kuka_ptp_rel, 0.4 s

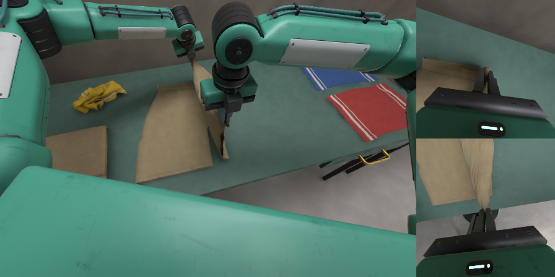R joints 96 16 -82 119 98 -96 78, 399 20 1040, 1 0 -100, 42 -91 0, 4. L joints 99 32 -111 81 73 -58 86, 785 201 952, 51 3 -86, 41 -89 21, 9. Torso joints 608. Base. Head 10 58. Camera 121 13 1385, 52 9 -85, 17 -98 0

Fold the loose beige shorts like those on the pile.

R: PTP_REL {A1 0.03, A2 -0.18, A3 0.01, A4 -0.14, A5 0.02, A6 -0.02, A7 0.05}
R: GRIP(0.0)
L: PTP_REL {A1 -0.05, A2 0.14, A3 -0.08, A4 0.32, A5 -0.63, A6 0.29, A7 0.47}
L: GRIP(4.2)
